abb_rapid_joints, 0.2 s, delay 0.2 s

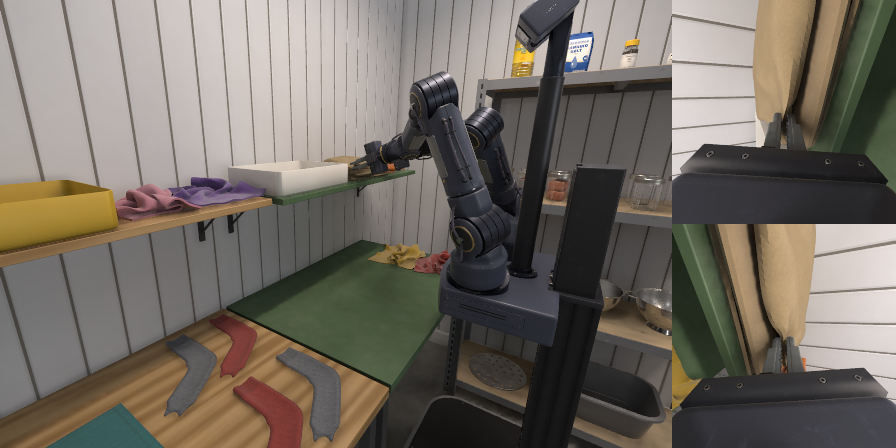R joints 102 -63 70 117 114 44 -173, 554 -188 477, 94 0 -34, 34 0 94, 7. L joints -26 25 19 106 -105 53 14, 554 5 476, 94 0 -34, -34 0 -94, 7. Torso joints 591. Base. Camera -89 1035 585, 56 -79 -27, -82 -58 1
T_ROB_R: MoveAbsJ [101.6,-63.2,69.6,116.7,113.9,43.7,-172.8], vmax, fine, tool0;
T_ROB_R: g_MoveTo 6.8;
T_ROB_L: MoveAbsJ [-26.4,24.7,19.2,105.6,-105.0,53.3,13.6], vmax, fine, tool0;
T_ROB_L: g_MoveTo 7.3;
Set_torso [591.2];
Set_base [0.0,0.0,0.0];

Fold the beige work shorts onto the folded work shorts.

T_ROB_R: MoveAbsJ [101.3,-66.0,66.9,119.0,114.3,47.2,-172.0], vmax, fine, tool0;
T_ROB_R: g_MoveTo 4.0;
T_ROB_L: MoveAbsJ [-27.1,24.1,19.6,107.7,-105.2,54.5,15.2], vmax, fine, tool0;
T_ROB_L: g_MoveTo 5.4;
